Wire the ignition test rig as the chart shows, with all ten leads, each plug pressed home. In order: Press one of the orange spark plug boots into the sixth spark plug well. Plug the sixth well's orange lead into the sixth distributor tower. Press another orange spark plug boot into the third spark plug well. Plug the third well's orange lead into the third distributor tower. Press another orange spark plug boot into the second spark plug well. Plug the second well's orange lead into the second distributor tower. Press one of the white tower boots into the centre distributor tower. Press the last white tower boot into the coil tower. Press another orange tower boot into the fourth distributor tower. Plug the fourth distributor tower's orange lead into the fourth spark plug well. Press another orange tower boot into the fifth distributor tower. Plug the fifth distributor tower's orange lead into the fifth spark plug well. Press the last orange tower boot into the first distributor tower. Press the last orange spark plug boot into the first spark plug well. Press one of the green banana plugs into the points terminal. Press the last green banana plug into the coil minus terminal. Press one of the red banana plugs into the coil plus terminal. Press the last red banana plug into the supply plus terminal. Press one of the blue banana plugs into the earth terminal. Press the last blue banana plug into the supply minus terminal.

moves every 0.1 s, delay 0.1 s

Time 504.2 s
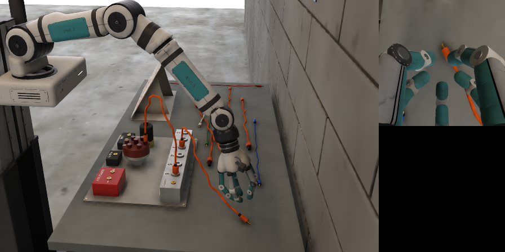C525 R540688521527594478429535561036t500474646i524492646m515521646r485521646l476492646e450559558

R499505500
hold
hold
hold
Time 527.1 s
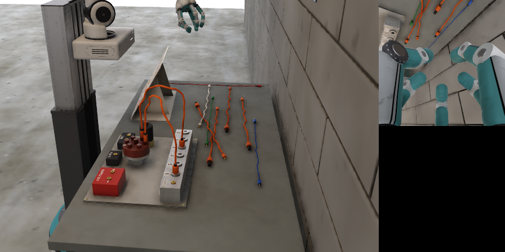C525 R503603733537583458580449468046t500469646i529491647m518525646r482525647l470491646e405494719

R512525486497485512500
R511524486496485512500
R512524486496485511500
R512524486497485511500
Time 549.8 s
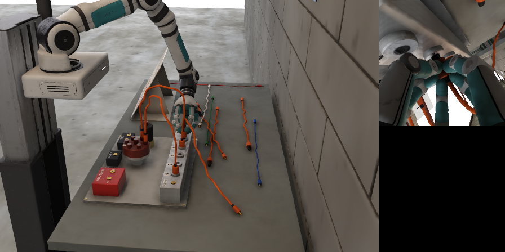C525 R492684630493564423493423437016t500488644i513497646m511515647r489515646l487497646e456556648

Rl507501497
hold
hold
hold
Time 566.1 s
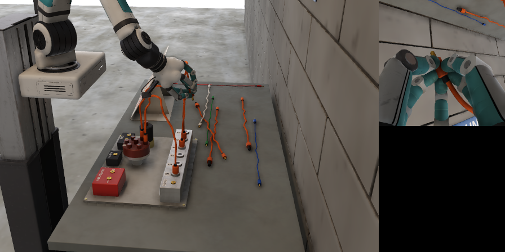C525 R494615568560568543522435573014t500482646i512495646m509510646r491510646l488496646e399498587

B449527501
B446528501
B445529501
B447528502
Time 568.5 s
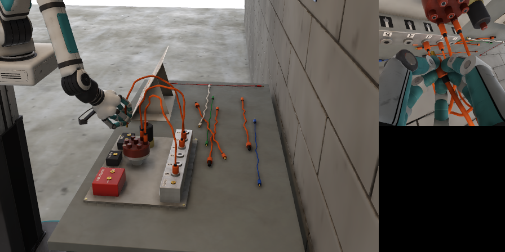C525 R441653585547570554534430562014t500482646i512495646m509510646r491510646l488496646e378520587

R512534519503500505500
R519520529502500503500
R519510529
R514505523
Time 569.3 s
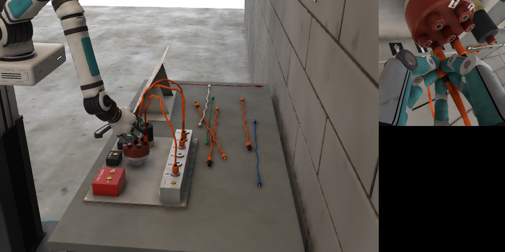C525 R450670598541570558540429558014t500482646i512495646m509510646r491510646l488496646e392533586

hold
hold
hold
R500503499t500524484i468511474m479473474r520474475l531511474
R501506499t500527481i465512468m477470468r522471470l534512469
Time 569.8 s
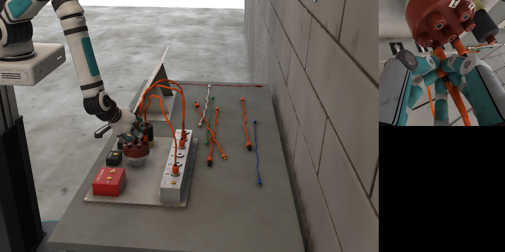C525 R450671597541570558540429558014t500482646i512495646m509510646r491510646l489496646e393533586

R500506500t500528481i464512468m476470468r522471469l535512468
R499505500
R499504500
R499503500
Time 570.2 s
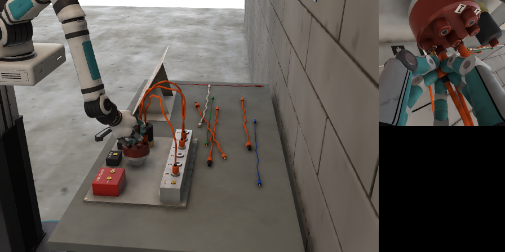C525 R450673597541570558540429558013t500482646i511495646m509510646r491509645l489495646e394535585

R499503500
R499503501
R499504500
R499506501
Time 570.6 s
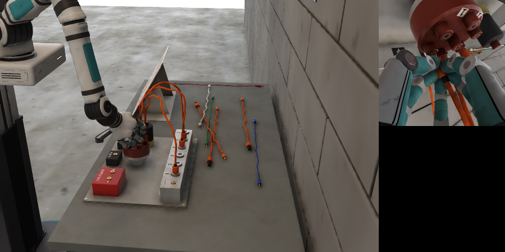C525 R450675597541570558539428558013t500482646i511496646m509510646r491510645l489496646e394536585

R499508501
R499508501
R500509501
R500511501
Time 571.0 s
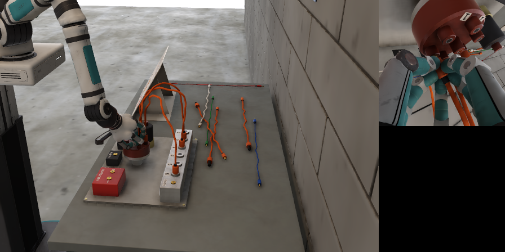C525 R450676597542570559539428558014t500483646i511496646m508511646r491511646l489496646e395538584

hold
hold
hold
R500502501t500514492i480506487m487482487r513483487l520506487
R499499500t500501500i499500500m500499500r500499500l501500500
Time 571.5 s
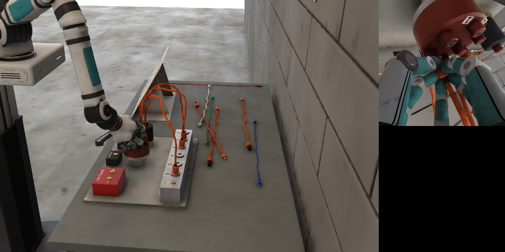C525 R450677597542569559539428557014t500483646i511496646m508511646r491511646l489496646e395539584

R499499500t500499500i500501500m500501500r500501500l500501500
R499499500i500500499l500500499
R497495498t500499499i500500499m499500499r500500499l500500499
R495491494t500499500i500500499m500500499r500500499l499500499
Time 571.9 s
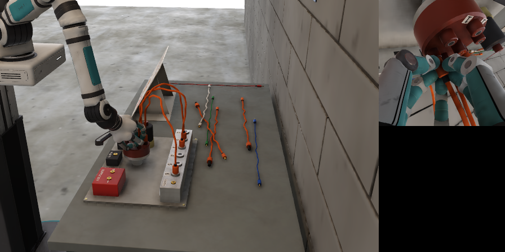C525 R450677597541570558540429558018t500481646i514496647m510513647r490512646l487496647e395538584

R492486490500499500500t500495500i504499499m502504499r498504499l495499499
R489483487t500494500i509497499m504508499r496508499l491497500
R487480484t500496500i508497500m505508499r496508500l492497501
R487480484i506498501m503505500r497505501
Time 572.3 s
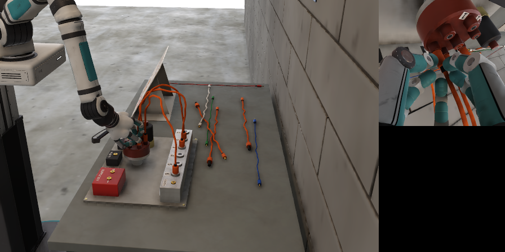C525 R447671592541570559539429558028t500476646i518494645m512517646r487517645l481494645e389533582

R492487490m501501501r499501501l497499501
R497495497
hold
hold
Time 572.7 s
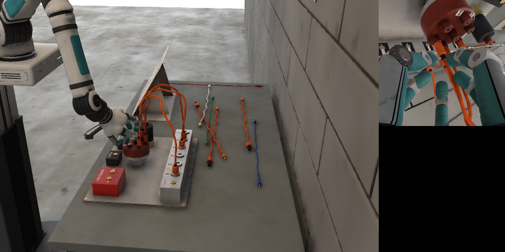C525 R444666588541570559539429558033t500476646i522493646m515520647r486520646l478493647e387531582

R497485497499500500500t500501500m499499500r501499500
R495469495496499500500t500502499i496501498m497496498r502497498l504501498
R496457496493497499500t500501500i500500501m500499500r501500500l501500500
R500452500490495499500i501500500
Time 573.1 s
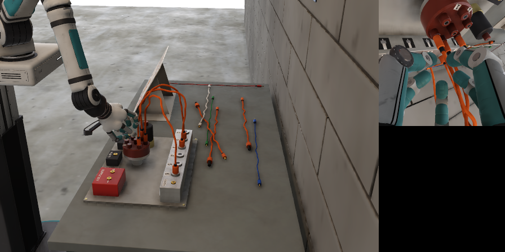C525 R443660587540572557539430560030t500476646i522493646m514519646r486519646l478493646e384525585

R503450501488494500500r499501501l498500501
R503450502488494500500i501500500
R504450503488495500500l499500500
R506450503488495500500
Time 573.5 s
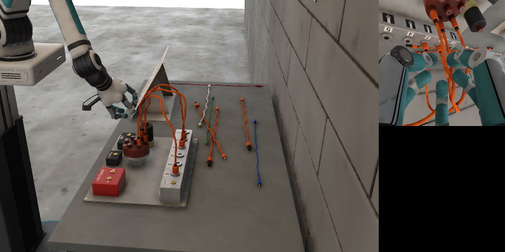C525 R444637587537581546533443575030t500477646i522493646m514518647r486519646l478493647e370506602

R511453506488494499500
R517458508489494499500
R524470510490495500500
R528483510491496500500
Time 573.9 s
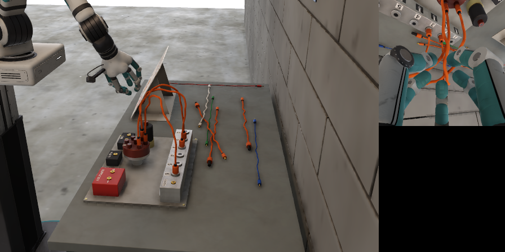C525 R450618589534588534526457586030t500477646i523493646m514518647r486519646l478493647e363500614

R519493507
R506497502
hold
hold
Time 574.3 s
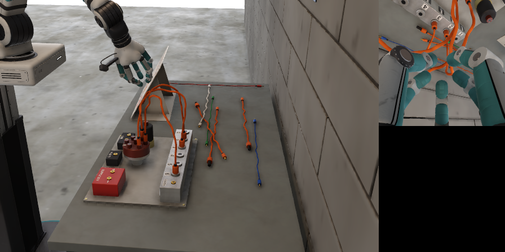C525 R457616591533590529524462590030t500477646i523493646m514518647r486519646l477493647e365500615

hold
hold
hold
R499500499
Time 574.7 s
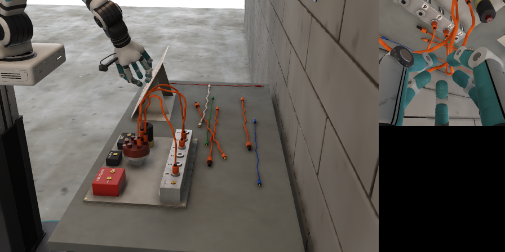C525 R457615591533590529524462590030t500477646i523493646m514518647r486519646l477493647e364500615

hold
hold
hold
B501502500
B502508500
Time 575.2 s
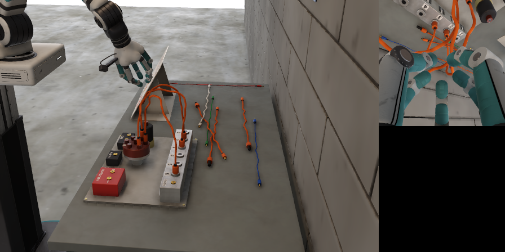C525 R457616591533590529523462590030t500477646i523493646m514518647r486519646l477493647e365500615

B503517500
R499499503 B505527500
B507537500
B509545500
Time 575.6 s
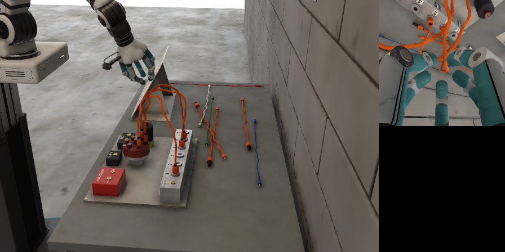C525 R459616599533590529523462589030t500477646i523493646m514518647r486519646l477493647e366500621

B510551500
B511556500
B512561500
B513565500
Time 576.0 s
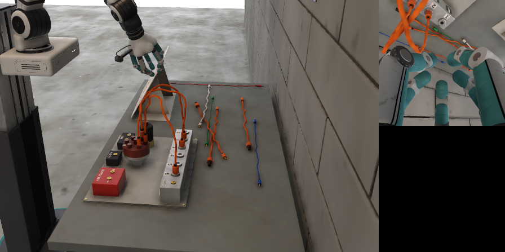C525 R467616625533590529523462589030t500477646i523493646m514518647r486519646l477493647e374500649

B514567500
B514568500
B513568499
B513566499
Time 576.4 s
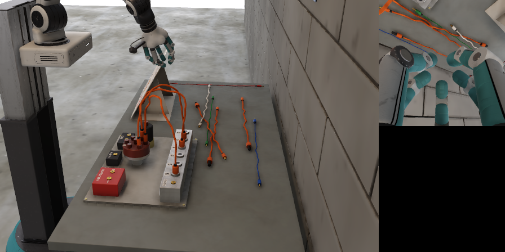C525 R474616650533590529524462590030t500477646i523493646m514518647r486519646l477493647e381500670

B513563500
B512558500
B510553500
B509546500
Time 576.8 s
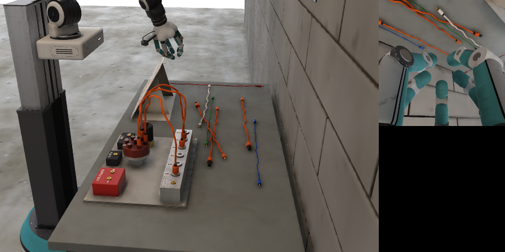C525 R482616676533590529524462590030t500477646i523493646m514518647r486519646l477493647e389500697

B508538500
B506530500
B504521500
B502512500
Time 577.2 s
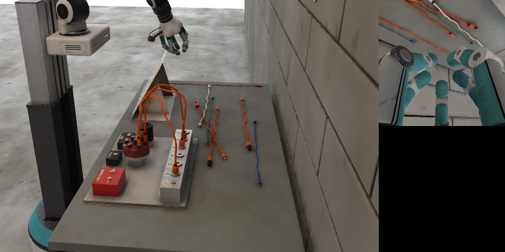C525 R487616692533590529524462590030t500477646i523493646m514518647r486519646l477493647e394500716

hold
hold
hold
hold
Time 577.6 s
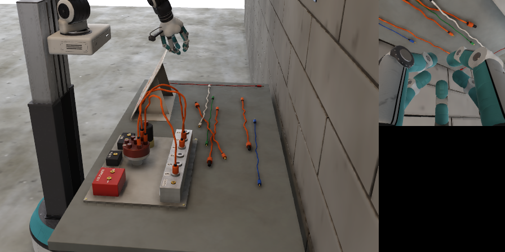C525 R486616693533590529524462589030t500477646i523493646m514518647r486519646l477493647e394500717

hold
R504513502497499502500
R509528503495499504500
R514539504493498506500
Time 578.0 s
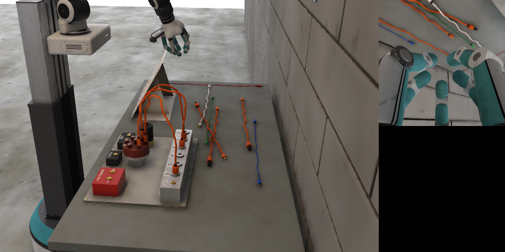C525 R489622694530592526524466591031t500477646i523493646m514518647r486519646l477493647e399502716

R516544504491498506500
R516546505490498506500
R515545506491498506500
R515545506491498507500
